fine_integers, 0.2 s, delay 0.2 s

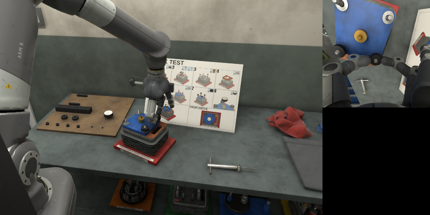R 414 -372 127, 0 0 -100, 89 -47 0, 22, tips 0 -24 157, 30 108 170, 0 21 160, -30 108 170. Base. Camera -328 -270 622, 85 -14 -52, -16 -99 0
41370,-37185,12686,-26878,-16234,18,2172,0,-2413,15743,3034,10810,16987,0,2090,15990,-3034,10775,17022,0,0,0

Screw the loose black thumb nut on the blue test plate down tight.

41251,-37266,12515,-29580,-10614,-21,698,0,-198,14467,3034,10191,17343,0,-1440,13561,-3034,10456,17207,-6,0,2
